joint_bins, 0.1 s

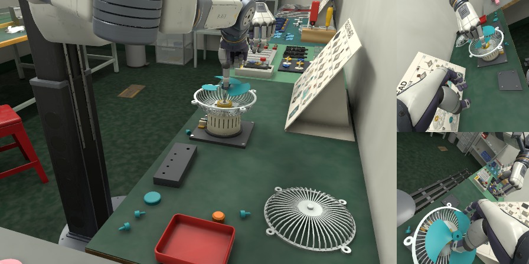R joints 84 30 -96 107 101 -51 -34, 427 23 156, 1 -1 -100, -23 97 -1, 52, tips 16 1 125, 15 92 125, 7 45 64, -10 42 58, -22 41 53. L joints 37 69 -36 117 91 -66 -24, 461 260 191, 0 0 -100, -50 87 0, 24, tips 15 -27 124, 24 -66 126, 7 -67 125, -10 -41 66, -21 -39 60. Torso joints 729. Base. Camera 628 -820 459, -28 83 -48, 95 32 0

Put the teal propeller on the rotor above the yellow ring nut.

128 127 128 127 128 128 127 100 128 128 128 128 128 128 128 128 128 128 128 128 128 128 128 128 128 128 128 128 128 128 65 128 128 128 128 128 128 128 128 128 128 128 128 128 128 128 128 128 128 128
